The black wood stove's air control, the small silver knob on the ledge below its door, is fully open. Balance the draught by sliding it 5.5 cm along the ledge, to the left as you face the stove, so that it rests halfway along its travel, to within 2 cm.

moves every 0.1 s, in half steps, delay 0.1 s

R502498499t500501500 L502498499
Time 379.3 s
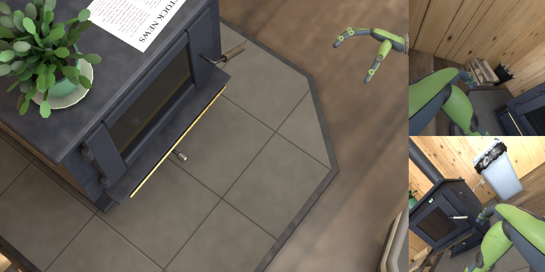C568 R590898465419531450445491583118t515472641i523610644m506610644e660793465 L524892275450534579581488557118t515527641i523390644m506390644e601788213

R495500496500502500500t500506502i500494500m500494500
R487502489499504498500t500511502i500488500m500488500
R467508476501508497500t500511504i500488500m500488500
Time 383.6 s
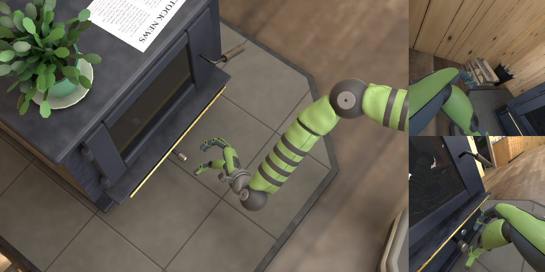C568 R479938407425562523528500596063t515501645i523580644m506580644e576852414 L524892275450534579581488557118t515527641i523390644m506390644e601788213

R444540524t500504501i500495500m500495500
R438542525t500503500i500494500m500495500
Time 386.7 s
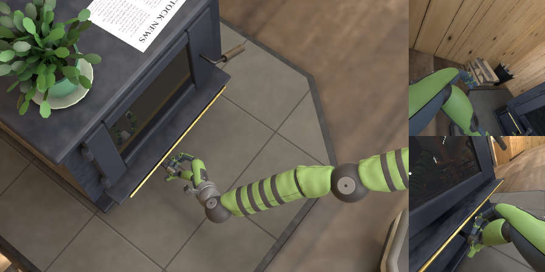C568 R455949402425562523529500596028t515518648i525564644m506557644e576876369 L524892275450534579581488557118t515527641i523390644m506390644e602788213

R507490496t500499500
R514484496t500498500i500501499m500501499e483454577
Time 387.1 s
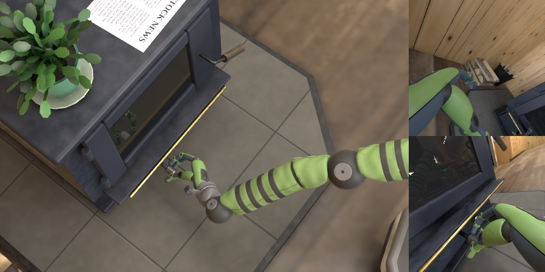C568 R456948401424561523529500596033t515516648i525566644m506561645e573870381 L524891275450534579581488557118t515527641i523390644m506390644e602788213

R556458485t500487498i499511500m500513498
R571446483t500482497i499515500m500520499
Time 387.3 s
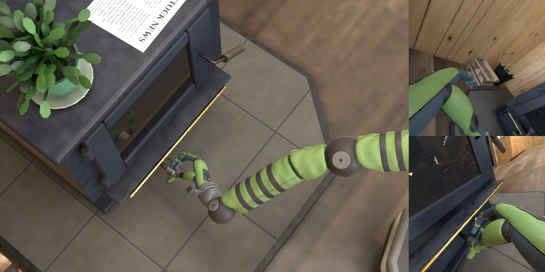C568 R459945400424561523528500596039t515512648i525570644m506564644e572864389 L524892274450534579581488557118t515527641i523390644m506390644e602788213

R583436479t500481496i499515500m500520500
R583432479t500488497
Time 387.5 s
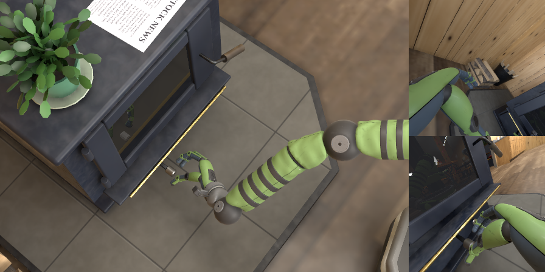C568 R464942399424561523528500596062t515501646i524579644m506577643e572857397 L524892274450534580581488557118t515527641i523390644m506390644e602788213

R577438480t500496498i499505499
R560450483t500501500
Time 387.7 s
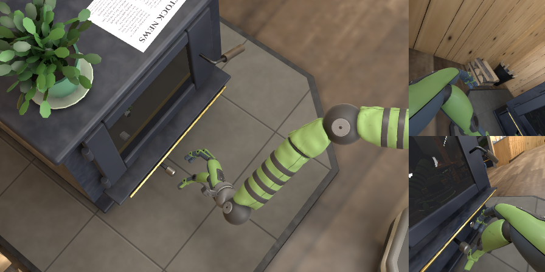C568 R470936397424561523528500596078t515493644i524586644m506586644e572851403 L524892275450534580581488557118t515527641i523390644m506390644e602788213

R544464488
R525476492t500501500
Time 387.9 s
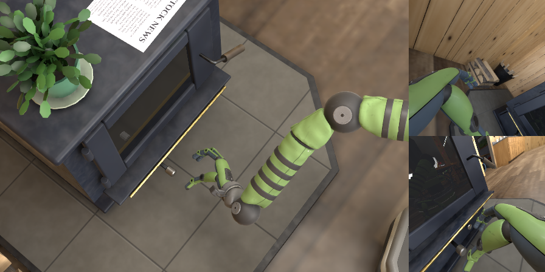C568 R475933396424561523528500596077t515494644i523587643m506586644e573847406 L524892275450534580581488557118t515527641i523390644m506390644e602788213

hold
R506494499
